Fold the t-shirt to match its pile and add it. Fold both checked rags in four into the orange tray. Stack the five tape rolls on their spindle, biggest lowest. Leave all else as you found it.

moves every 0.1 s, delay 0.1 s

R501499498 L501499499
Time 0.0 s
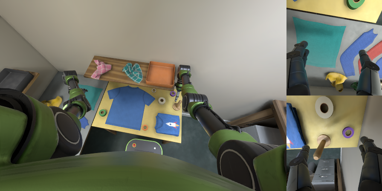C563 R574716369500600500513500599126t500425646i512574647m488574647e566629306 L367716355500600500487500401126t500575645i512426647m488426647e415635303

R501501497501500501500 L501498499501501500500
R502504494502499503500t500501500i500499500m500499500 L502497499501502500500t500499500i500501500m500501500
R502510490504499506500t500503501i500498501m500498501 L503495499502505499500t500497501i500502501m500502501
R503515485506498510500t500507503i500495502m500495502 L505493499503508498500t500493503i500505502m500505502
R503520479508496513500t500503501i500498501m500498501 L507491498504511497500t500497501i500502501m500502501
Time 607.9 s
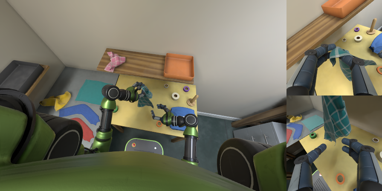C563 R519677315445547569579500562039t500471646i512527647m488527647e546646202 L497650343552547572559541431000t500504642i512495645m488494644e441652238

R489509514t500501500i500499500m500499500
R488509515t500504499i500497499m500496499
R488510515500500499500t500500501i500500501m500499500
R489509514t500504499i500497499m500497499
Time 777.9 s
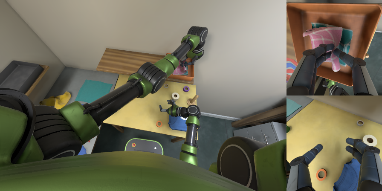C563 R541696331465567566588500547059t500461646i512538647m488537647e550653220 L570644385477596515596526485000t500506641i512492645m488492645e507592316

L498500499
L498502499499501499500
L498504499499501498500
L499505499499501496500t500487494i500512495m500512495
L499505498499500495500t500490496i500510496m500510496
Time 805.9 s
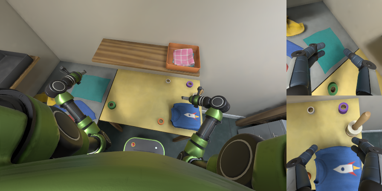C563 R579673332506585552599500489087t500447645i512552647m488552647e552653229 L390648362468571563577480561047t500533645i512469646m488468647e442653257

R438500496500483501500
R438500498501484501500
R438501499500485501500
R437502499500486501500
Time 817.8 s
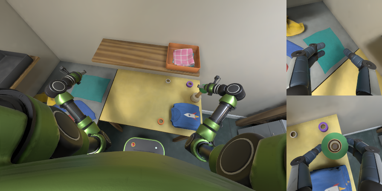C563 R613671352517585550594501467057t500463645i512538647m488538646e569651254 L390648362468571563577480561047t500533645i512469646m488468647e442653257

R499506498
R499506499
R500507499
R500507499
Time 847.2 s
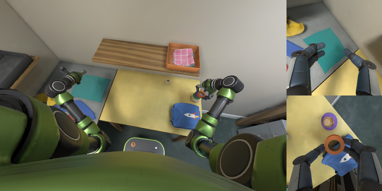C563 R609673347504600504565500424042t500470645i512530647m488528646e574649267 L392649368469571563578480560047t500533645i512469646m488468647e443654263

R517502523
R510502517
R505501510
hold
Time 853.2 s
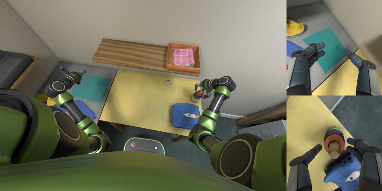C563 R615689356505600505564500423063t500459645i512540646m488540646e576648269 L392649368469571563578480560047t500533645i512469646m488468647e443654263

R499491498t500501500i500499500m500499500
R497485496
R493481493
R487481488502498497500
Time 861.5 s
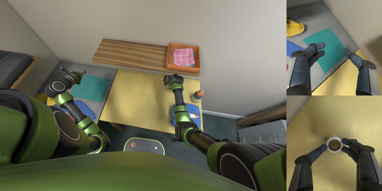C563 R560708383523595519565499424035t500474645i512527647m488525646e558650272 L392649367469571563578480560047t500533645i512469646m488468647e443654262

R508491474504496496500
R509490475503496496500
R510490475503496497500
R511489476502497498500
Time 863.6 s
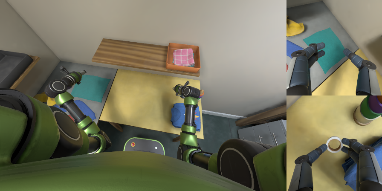C563 R574693353526593527574499432035t500474645i512527647m488525646e557653242 L390648362468571563577480561047t500533645i512469646m488468647e442653257

R509487488498501502500
R512484484498501502500
R515480483497502502500
R519479482497502502500
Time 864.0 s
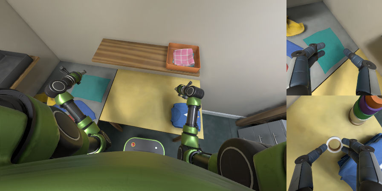C563 R577689349524594525573499432035t500474645i512527647m488525646e557653241 L390648362468571563577480561047t500533645i512469646m488468647e442653257

R521478484496502503500
R523478487496502503500
R524477490496502503500
R526477493495503504500
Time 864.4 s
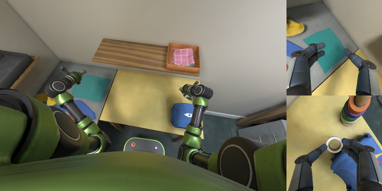C563 R584682345522596520572499430035t500474645i512527647m488525646e558653243 L390648362468571563577480561047t500533645i512469646m488468647e442653257

R526478495495503505500
R528479496495504505500
R528480496495504505500
R530482496494504505500
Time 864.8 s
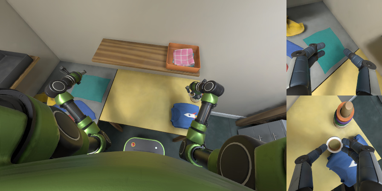C563 R594674343516598514568499427035t500474645i512527647m488525646e562652250 L390648362468571563577480561047t500533645i512469646m488468647e442653257

R531486496494504505500
R532491500495503504500
R532496505497503503500
R530498512498503502500
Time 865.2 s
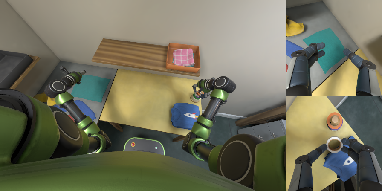C563 R602672343512599508566498425035t500474645i512527647m488525646e567650257 L390648362468571563577480561047t500533645i512469646m488468647e442653257

R527499517
R523499519499502501500t500509498i500490497m500492498
R519499518
R514499514499501500500
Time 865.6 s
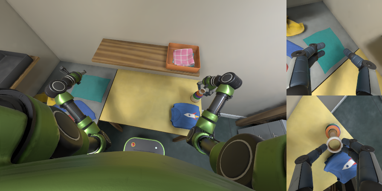C563 R612673353511599506564498423035t500473645i512526646m488525646e574649268 L392649368469571563578480560047t500533645i512469646m488468647e443654263

R510499510499501500500
R506499506
hold
hold
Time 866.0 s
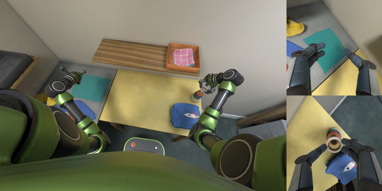C563 R615673356511599505563497423035t500473645i512526646m488524646e576648272 L392649368469571563578480560047t500533645i512469646m488468647e443654262

R500500499501500500500
hold
hold
R499500499
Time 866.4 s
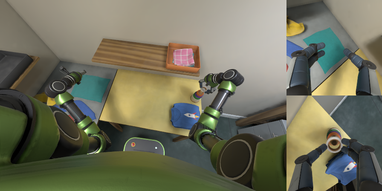C563 R615673356511599506563498423035t500473645i512526646m488524646e576648271 L392649368469571563578480560047t500533645i512469646m488468647e443654262

R499503499
R498505499
R499506498
R499506498
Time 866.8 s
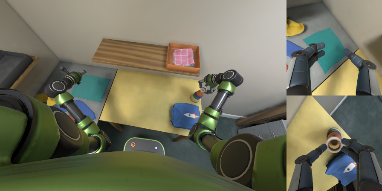C563 R615675356511599506563498423035t500473645i512526646m488524646e576648271 L392649368469571563578480560047t500533645i512469646m488468647e443654263

R500507499
R500507499
R500507499
R500506499
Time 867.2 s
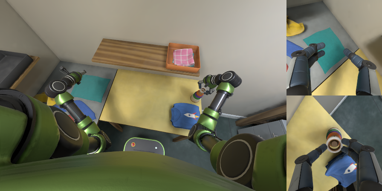C563 R615677356511599506563498423035t500473645i512526646m488524646e575648270 L392649368469571563578480560047t500533645i512469646m488468647e443654263

R500506499
R500506499
R499507499
R499507499
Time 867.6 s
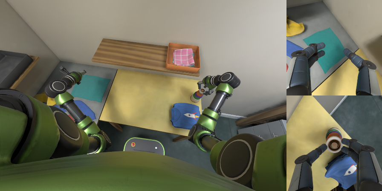C563 R615679356511599506563498423035t500473645i512526646m488524646e575648270 L392649368469571563578480560047t500533645i512469646m488468647e443654263

R499507499
R500507499
R500507499
R500507499
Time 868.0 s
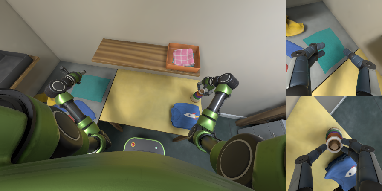C563 R615682356511599506563498423035t500473645i512526646m488524646e575649269 L392649368469571563578480560047t500533645i512469646m488468647e443654263

R500506499
R500506499
R500506499
R500506499
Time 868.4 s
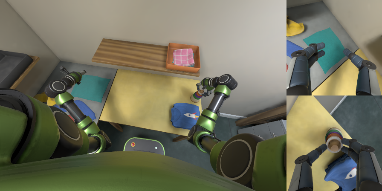C563 R615684356511599506563498423035t500473645i512526646m488524646e574649269 L392649368469571563578480560047t500533645i512469646m488468647e443654263

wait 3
Rt500505499i500495499m500496499
Rt500501500i500499500m500499500
Rt500499500i500501500m500501500
Rt500497500i500503500m500503500
Rt500496500i500504500m500504500
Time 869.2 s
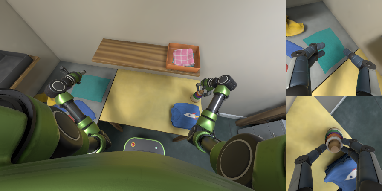C563 R613683352511599506564498423038t500472646i512528646m488525646e573648264 L390648362468571563577480561047t500533645i512469646m488468647e442653257

Rt500493500i500507500m500508500
Rt500490500i500509500m500511500
Rt500492500
hold
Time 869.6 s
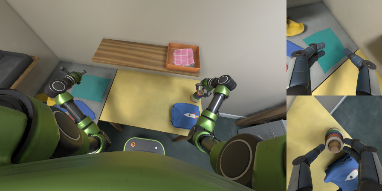C563 R615685356511599506563498423053t500464646i512535647m488534646e574649268 L392649368469571563578480560047t500533645i512469646m488468647e443654262

hold
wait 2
R500495499i500501500
R500490499t500498500i500502500m500502500
R500482499
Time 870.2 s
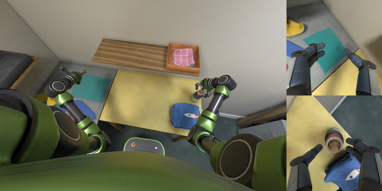C563 R615685356511599506563498423060t500461646i512538646m488538646e574649269 L392649368469571563578480560047t500533645i512469646m488468647e443654263

R500476499t500496500i500504500m500504500
R500468498501500499500
R502463497502500498500t500496500i500504500m500504500
R508463491504499496500t500496500i500504500m500504500
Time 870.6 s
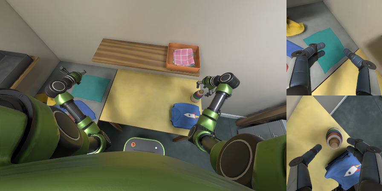C563 R615677356511599507563498423067t500457646i512541646m488541646e575648270 L392649368469571563578480560047t500533645i512469646m488468647e443654263

R515466484506499494500i500504500m500504500
R521472478507499494500t500496500i500505500m500505500
R524475474507499493500
R525479471508498492500t500496500i500505500m500505500
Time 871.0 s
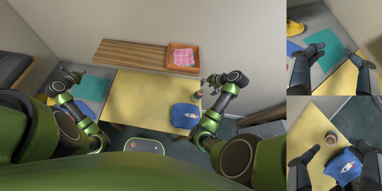C563 R620666351517598513564499423075t500453646i512546646m488546646e576649267 L392649368469571563578480560047t500533645i512469646m488468647e443654262

R526481470509497491500t500496500
R525483468509497491500t500496500i500504500m500504500
R525485467509497490500t500496500i500503500m500504500
R525487466508498491500t500497500i500503500
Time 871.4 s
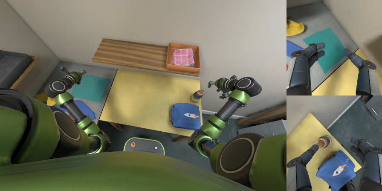C563 R628660342526594523566501425084t500449646i512550647m488550646e574651260 L392649368469571563578480560047t500533645i512469646m488468647e443654263

R525488465508498491500t500496500i500504500m500504500
R525489465507498492500i500503500
R524490465507498492500t500497500i500503500m500503500
R522492467506498493500
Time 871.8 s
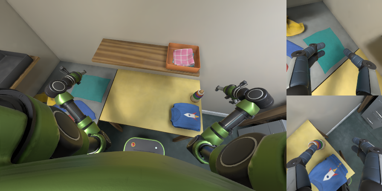C563 R634655328534588533569501427091t500445646i512554647m488554646e571651249 L390648362468571563577480561047t500533645i512469646m488468647e442653257

R519493471505498494500
R515494477504499495500i500501500m500501500
R511496483
R506497490502500498500
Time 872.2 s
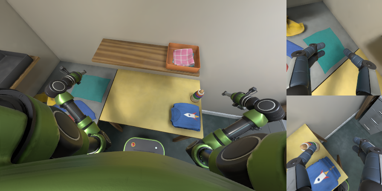C563 R640653319538584538570500429094t500444646i512555647m488555646e570652246 L390648362468571563577480561047t500533645i512469646m488468647e442653257

hold
hold
hold
hold
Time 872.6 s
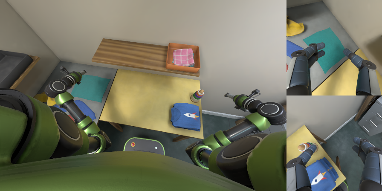C563 R641652317539583539570500429094t500444646i512555647m488555646e569652245 L390648362468571563577480561047t500533645i512469646m488468647e442653257

hold
hold
hold
hold
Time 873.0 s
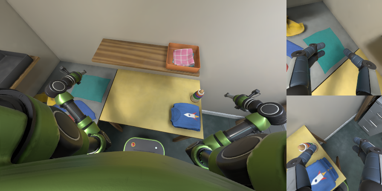C563 R641652317539583539570500429094t500444646i512555647m488555646e569652245 L390648362468571563577480561047t500533645i512469646m488468647e442653257

hold
hold
hold
hold
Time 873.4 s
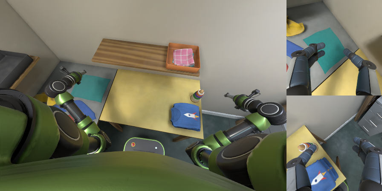C563 R641652317539583539570500429094t500444646i512555647m488555646e569652245 L390648362468571563577480561047t500533645i512469646m488468647e442653257

done
